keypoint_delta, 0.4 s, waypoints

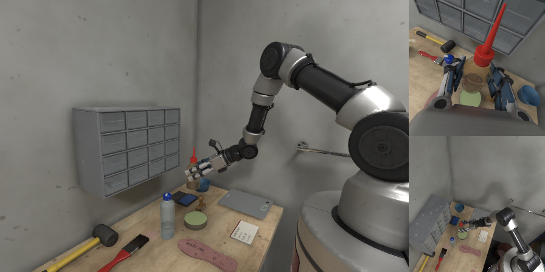R -37 314 778, -84 50 22, 25 0 97, 59. Camera 575, 1 19 98, 100 -3 0

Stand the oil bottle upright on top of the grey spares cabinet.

R465349468507501575541501541
